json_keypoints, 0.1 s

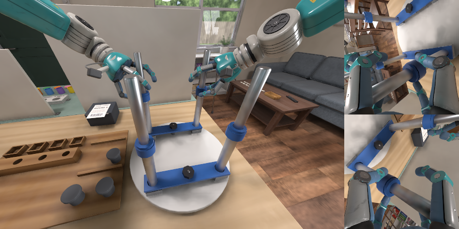R 534 -161 1022, 45 61 -66, 84 -4 54, 70, tips 0 -42 123, 42 0 123, 0 42 123, -42 0 123. L 512 25 1022, -23 -72 -65, -54 65 -53, 71, tips 0 42 123, 42 0 123, 0 -42 123, -42 0 123. Base. Head -8 36. Camera 163 -12 1171, 80 -11 -59, -14 -99 0
{"right": {"points": [480.1, -233.9, 1100.4, 495.9, -159.3, 997.4, 571.7, -162.9, 1045.6], "thumb": [0.0, -41.7, 123.1], "index": [41.7, 0.0, 123.2], "middle": [0.0, 41.5, 123.4], "ring": [-42.0, 0.0, 123.2]}, "left": {"points": [539.9, 111.9, 1100.0, 487.8, 54.9, 997.6, 537.1, -4.1, 1045.5], "thumb": [0.0, 41.7, 122.9], "index": [42.1, 0.0, 122.9], "middle": [0.0, -42.3, 122.7], "ring": [-42.0, 0.0, 122.9]}, "base": [0.0, 0.0, 0.000], "head": [-0.138, 0.629]}

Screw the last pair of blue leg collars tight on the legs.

{"right": {"points": [481.0, -232.6, 1098.6, 496.9, -158.0, 995.5, 573.0, -161.8, 1044.1], "thumb": [0.0, -42.0, 123.1], "middle": [0.0, 41.9, 123.4], "ring": [-42.4, 0.0, 123.3]}, "left": {"points": [539.5, 109.1, 1097.4, 487.4, 52.1, 994.9, 536.8, -7.1, 1043.1], "thumb": [0.0, 41.9, 122.9], "index": [42.5, 0.0, 122.9], "middle": [0.0, -42.6, 122.7], "ring": [-42.3, 0.0, 123.0]}}
